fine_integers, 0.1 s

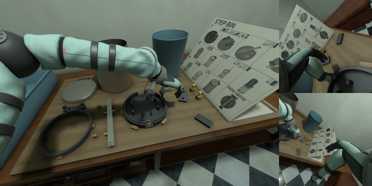R 419 -209 1165, 0 0 -100, 100 0 0, 81, tips 13 -10 103, 18 89 104, 3 90 105. L 590 9 881, 13 2 -99, -39 92 -3, 48, tips 12 -9 104, 18 -70 106, 4 -69 105. Base. Camera 258 24 1203, 70 24 -67, 25 -96 -9
41866,-20852,116537,-22206,-22206,10,8060,1259,-1032,10331,1784,8896,10429,337,8961,10529,59018,937,88129,-6059,29440,-36,4786,1245,-917,10410,1809,-6991,10558,367,-6935,10517,0,0,0

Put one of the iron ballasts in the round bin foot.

41852,-20845,116542,-22207,-22209,6,8060,1258,-1031,10331,1785,8896,10429,337,8960,10529,61958,-1089,88164,-3698,29676,-44,4832,1251,-893,10409,1792,-7048,10555,373,-6919,10514,1,1,1
